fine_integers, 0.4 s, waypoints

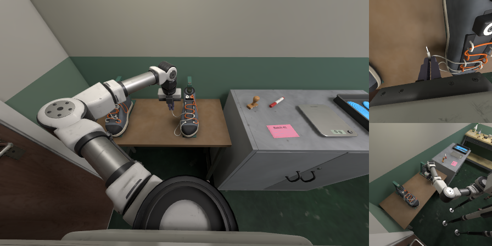R 753 82 118, 7 1 -100, 2 -100 -1, 5. Base. Camera 246 1 602, 63 1 -77, 1 -100 0
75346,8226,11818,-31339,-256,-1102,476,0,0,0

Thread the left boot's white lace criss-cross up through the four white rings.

72505,4707,14525,-27648,9820,-1368,0,3,11,0
